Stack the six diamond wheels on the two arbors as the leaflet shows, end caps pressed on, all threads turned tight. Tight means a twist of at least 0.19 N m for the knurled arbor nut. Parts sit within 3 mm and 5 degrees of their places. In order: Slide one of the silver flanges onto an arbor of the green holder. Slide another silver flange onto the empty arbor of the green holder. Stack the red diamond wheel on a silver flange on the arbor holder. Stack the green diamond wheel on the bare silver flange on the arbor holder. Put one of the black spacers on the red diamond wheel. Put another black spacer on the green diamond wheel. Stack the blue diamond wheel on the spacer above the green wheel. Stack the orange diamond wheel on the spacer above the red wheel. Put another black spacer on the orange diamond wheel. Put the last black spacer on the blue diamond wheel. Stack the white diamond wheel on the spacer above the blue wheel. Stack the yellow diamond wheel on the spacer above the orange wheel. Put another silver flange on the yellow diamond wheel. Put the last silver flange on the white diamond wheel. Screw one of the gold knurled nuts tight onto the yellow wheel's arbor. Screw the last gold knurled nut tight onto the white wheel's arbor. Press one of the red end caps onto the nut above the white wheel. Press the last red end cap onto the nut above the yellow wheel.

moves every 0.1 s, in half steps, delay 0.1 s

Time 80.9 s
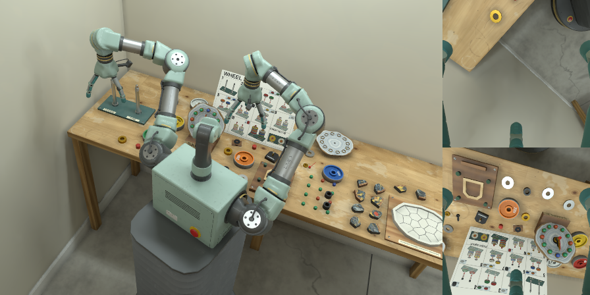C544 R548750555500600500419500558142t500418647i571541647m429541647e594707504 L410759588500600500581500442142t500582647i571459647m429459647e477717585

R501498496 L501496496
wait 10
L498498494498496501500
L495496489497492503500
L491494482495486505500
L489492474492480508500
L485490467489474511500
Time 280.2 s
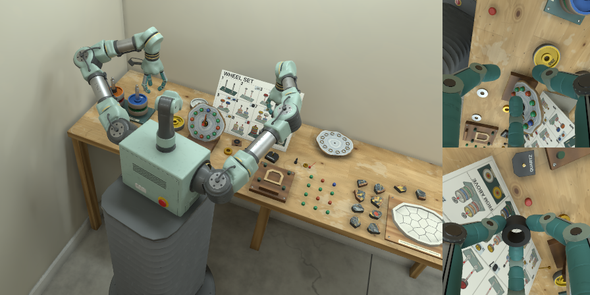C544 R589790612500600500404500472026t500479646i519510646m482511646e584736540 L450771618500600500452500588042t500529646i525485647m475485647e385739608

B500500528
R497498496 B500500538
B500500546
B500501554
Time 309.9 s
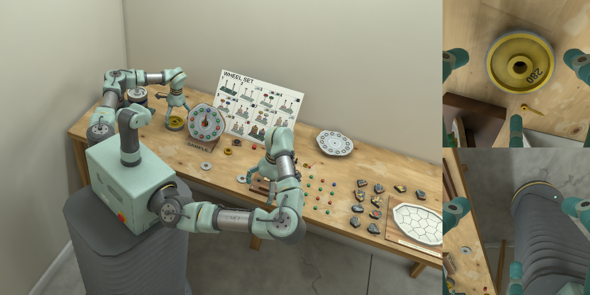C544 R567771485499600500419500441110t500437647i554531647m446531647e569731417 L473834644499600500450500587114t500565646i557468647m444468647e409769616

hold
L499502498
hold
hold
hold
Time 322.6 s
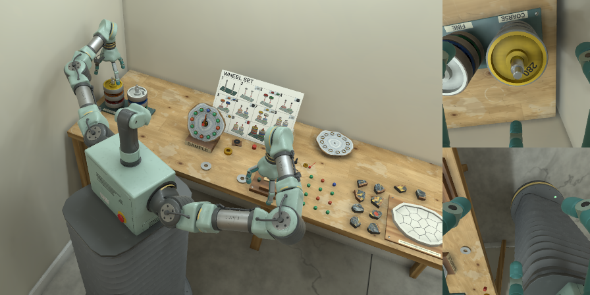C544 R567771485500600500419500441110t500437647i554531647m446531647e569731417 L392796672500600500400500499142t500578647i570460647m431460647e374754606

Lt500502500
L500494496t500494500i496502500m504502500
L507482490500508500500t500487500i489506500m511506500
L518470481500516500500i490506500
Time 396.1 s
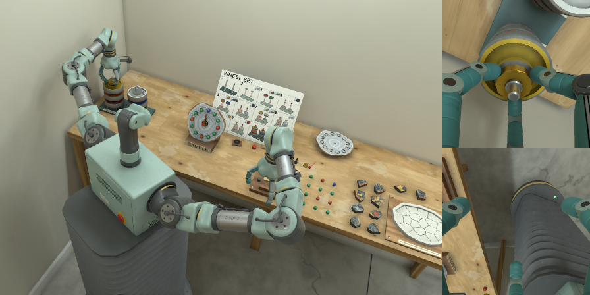C544 R567771485500600500419500441110t500437647i554531647m446531647e569731417 L392806671500600500563500422040t500527645i526487647m477484647e371753604

Lm498499500
hold
L500498496500490500500t500501501i501498501m498500501
L500496496500450500500t500502501i500497501m498500500
L500496496500402500500t500502501m498501500
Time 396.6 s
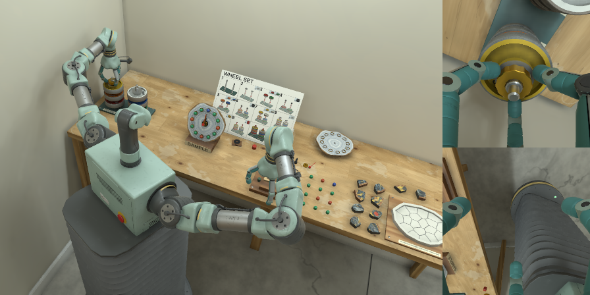C544 R567771485500600500419500441110t500437647i554531647m446531647e569731417 L392806671500600500562500422044t500529646i528487646m475483646e371753604

L499496498500366500500
L499498498500350500500t500501500i500499500
L498498496500344500500
L500496496500342500500
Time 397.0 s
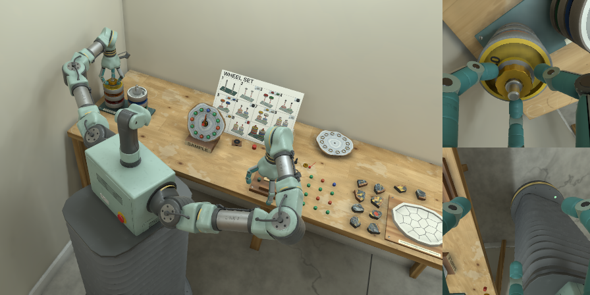C544 R567771485500600500419500441110t500437647i554531647m446531647e569731417 L392806671500600500596500472047t500531646i528485647m473484646e371754604

L498496496500342500500
L500496496500342500500
L498496496500342500500
L500496496500342500500
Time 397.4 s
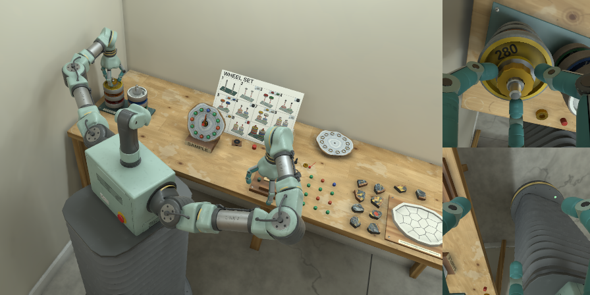C544 R567771485500600500419500441110t500437647i554531647m446531647e569731417 L392806671501600500582500557047t500532646i528484647m473484646e371755604

L501496497500342500500
L501496497500342500500
L501496497500342500500
L498496496501340502500e503500503
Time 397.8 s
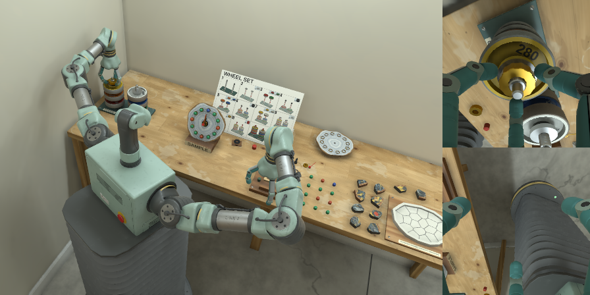C544 R567771485500600500419500441110t500437647i554531647m446531647e569731417 L392806671501600500508500600047t500532646i528484647m473484646e370757605

L500496496500340500500
L498496496500340500500
L500498496500342500500
L499498498500342500500
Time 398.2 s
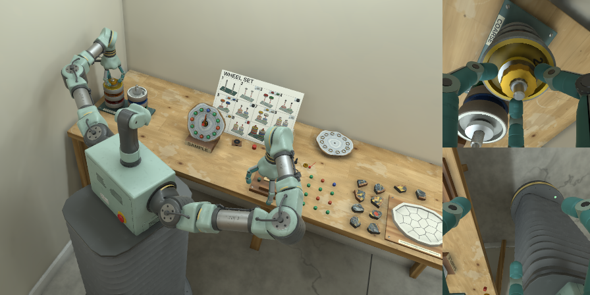C544 R567771485500600500419500441110t500437647i554531647m446531647e569731417 L392806671500600500428500569047t500532646i528484647m473484646e370757604

L501496497500342500500
L499496498500342500500
L500496496500342500500
L500496496500342500500
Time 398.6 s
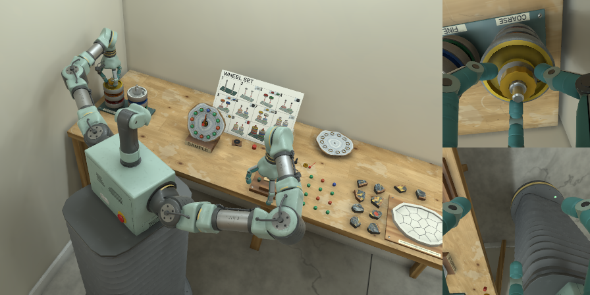C544 R567771485500600500419500441110t500437647i554531647m446531647e569731417 L392806671500600500401500488047t500532646i528484647m473484646e370759605

L500496496500342500500
L498496496500344500500t500496500i496502500m503502500
L501496497500360500500i495503500m504502500
L501496497500382500500t500496500m504502500
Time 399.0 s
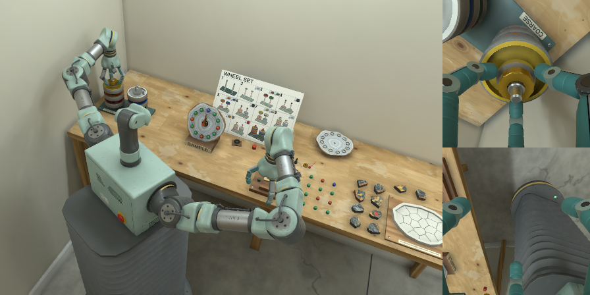C544 R567771485500600500419500441110t500437647i554531647m446531647e569731417 L392806671500600500447500416046t500531646i527484647m473484646e371760605

L501496497500422500500t500496500i495503500m500501500
Lt500496500i496502500m499501500
Lt500499500i497501499m503503499
Lt500494497i488505495m512507495
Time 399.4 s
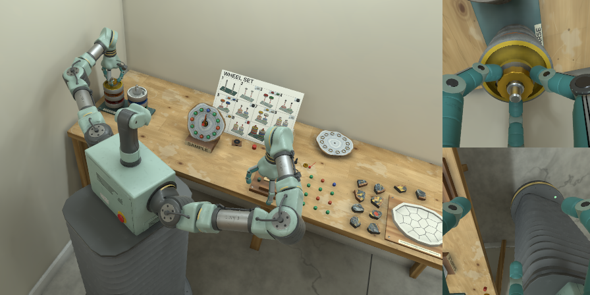C544 R567771485500600500419500441110t500437647i554531647m446531647e569731417 L392806671500600500496500400039t500526646i524488647m474485647e371761605

Lt500487494i479511489m522513490
Lt500485493i477512487m523514488
L498496496500526500500t500489496i481509491m519511492e504492500
L498496496500572500500m518510492
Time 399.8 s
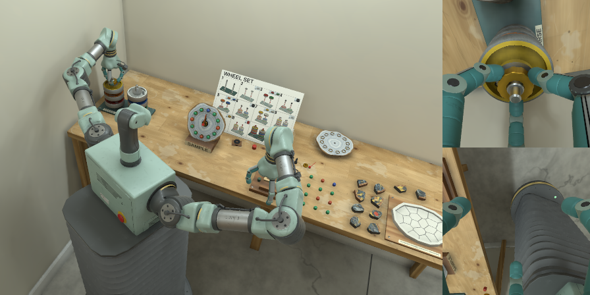C544 R567771485500600500419500441110t500437647i554531647m446531647e569731417 L392806671500600500498500400034t500523645i523490646m476487646e371761605

L498496496500616500500t500489495i480508491m520510491
L498496496502644499500t500486494i478510489m522512489
L500496496502654499500t500490496i481507492m519509492
L500496496500658500500
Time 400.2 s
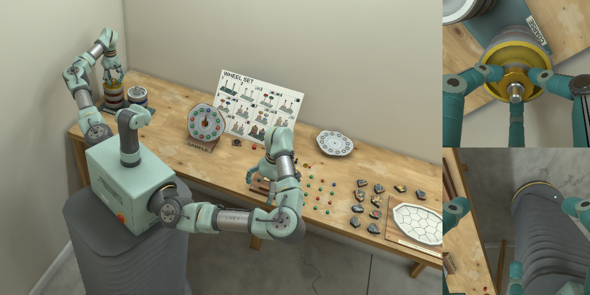C544 R567771485500600500419500441110t500437647i554531647m446531647e569731417 L392807671499600500449500414034t500523645i522489646m476487646e371760605

L501496497500658500500
L501496497500658500500i482508492
L503496497500658500500
L503496497500658500500t500487494i480509490m523510489
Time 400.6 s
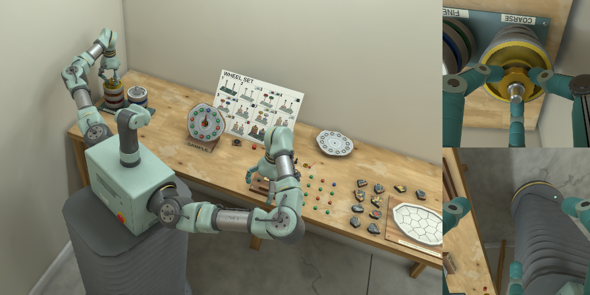C544 R566771485500600500419500441110t500437647i554531647m446531647e569731417 L392807671500600500401500484034t500524645i522489646m475487646e370759605

L503496497500660500500t500485493i478510488m525510488
L505496496500660500500t500483492i476511487m528511486
L504496494500660500500m527511486e503486501
L504496494500658500500
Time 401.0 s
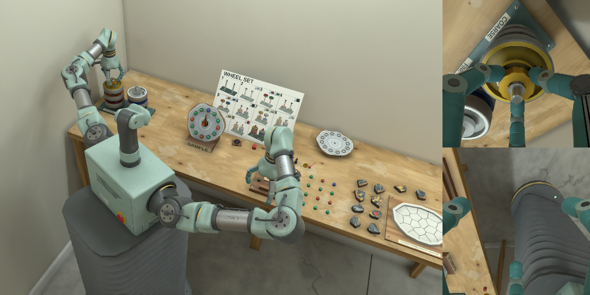C544 R566771485500600500419500441110t500437647i554531647m446531647e569731417 L392807672500600501425499567034t500524645i522490646m476488646e370758605

L506494493498658501500
L505496491498658501500
L505494491497658499500
L505494491497660499500t500482492i474508487m525511488
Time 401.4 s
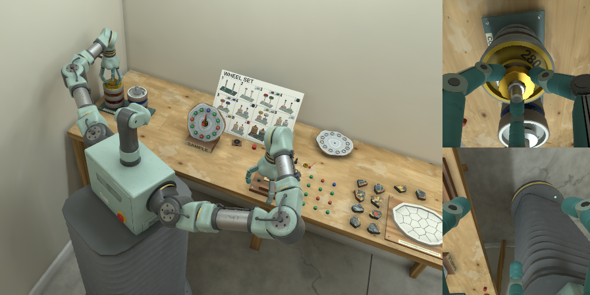C544 R566771485500600500419500441110t500437647i554531647m446531647e569731417 L392807672500600501515500599034t500525645i523491646m477488646e370756605

L505494491499644498500
L502494490500618500500
L502496490500592500500
L502496490498576501500
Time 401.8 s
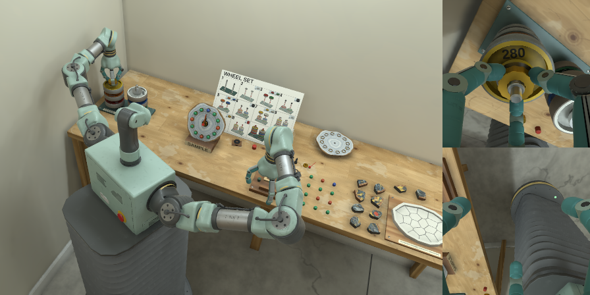C544 R567771485500600500419500441110t500437647i554531647m446531647e569731417 L392807672500600500576500565034t500524645i523491646m477487646e370755604

L502494490497570499500
L502494490497568499500
L500494491500568500500i472508486m524513487
L500494489500568500500
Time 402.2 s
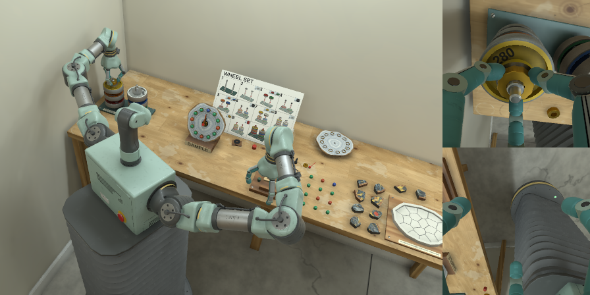C544 R567771485500600500419500441110t500437647i554531647m446531647e569731417 L392807672500600500596500529034t500524645i523491646m478487646e371755605

L500494489500568500500
L500494489500566500500
L499494492498566501500
L499494492498566501500
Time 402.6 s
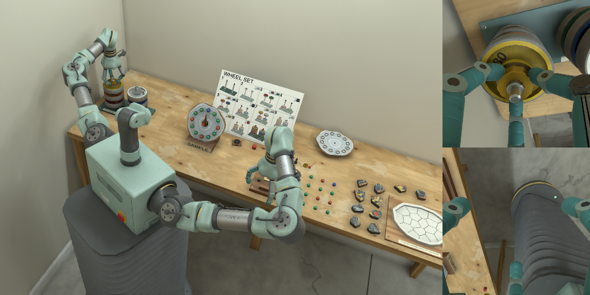C544 R567771485500600500419500441110t500437647i554531647m446531647e569731417 L392807672500600500600500491034t500523645i523490646m477487646e371755604

L499494492498568501500
L499494492500568500500i471508486
L499494492500572500500t500492496i485505494m513507494
L498496490500582500500t500501500i501501500m501500500
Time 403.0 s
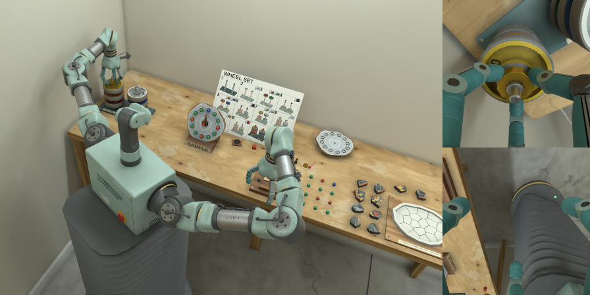C544 R567771485500600500419500441110t500437647i554531647m446531647e569731417 L393807672500600500589500455034t500523645i522489646m477487646e371754604

L496496491500574500500t500502500i503501500m500498500
L497496493500550500500t500503500i504502500m500497500
Lt500504500i503501499m498496500
Lm498498500
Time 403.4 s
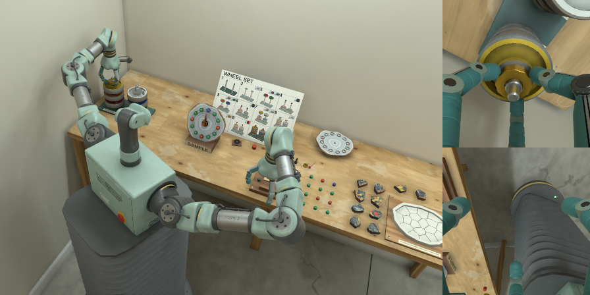C544 R566771485500600500419500441110t500437647i554531647m446531647e569731417 L392807671500600500565500424039t500525645i526486647m476486646e370754604

Li501501499
hold
L500494496500494500500t500501501i501498500
L498494496500458500500t500502501m499500500
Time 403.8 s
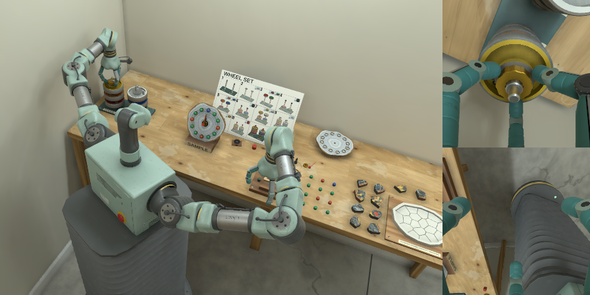C544 R567771485500600500419500441110t500437647i554531647m446531647e569731417 L392807671500600500562500422044t500529645i528488646m474485646e371754604

L498496496500414500500t500503501i500497500
L498496496500380500500
L500498496500366500500e506496504
L500496496500362500500
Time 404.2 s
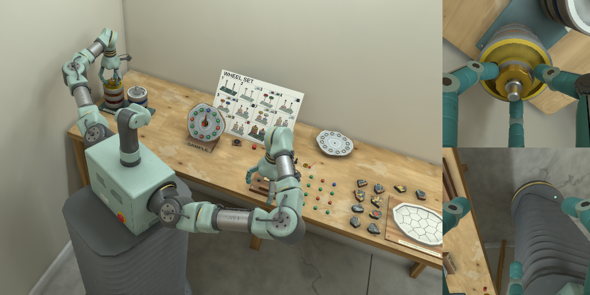C544 R567771485500600500419500441110t500437647i554531647m446531647e569731417 L392807671500600500586500449047t500531646i528485646m473485646e371754604

L501496497500360500500
L500496496500358500500
L500496496500358500500
L498496496500360500500
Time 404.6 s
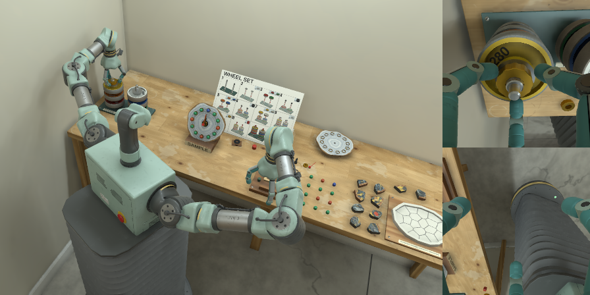C544 R567771485500600500419500441110t500437647i554531647m446531647e569731417 L392807671500600499597500524047t500532646i528485646m473485646e371754605

L499496498501360502500
L499496498501360502500
L500496496501362502500t500496500i497501500m503502500
L500496496502374499500i496501500m504502500
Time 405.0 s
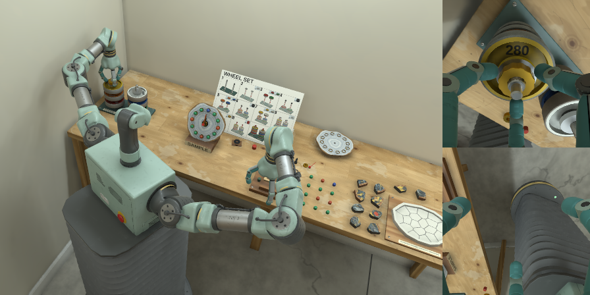C544 R567771485500600500419500441110t500437647i554531647m446531647e569731417 L392807671500600499551500586047t500532646i528485646m473485646e371755605

L500496496500396500500t500496500
L498496496500430500500t500501500i497502500m504502500
Li497502500m504502500
Li497502500
